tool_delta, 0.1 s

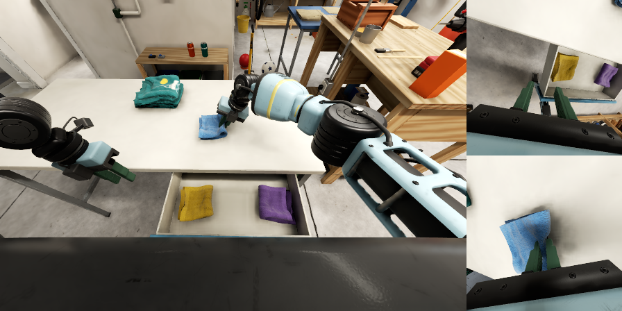R -43 462 482, -44 89 11, 90 44 0, 10. L -302 382 195, 26 97 0, 97 -26 0, 41. Base. Head 0 55. Camera 1306, 0 82 58, 100 0 0

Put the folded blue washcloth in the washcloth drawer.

R498483481501500500496 L500500500 B500500500
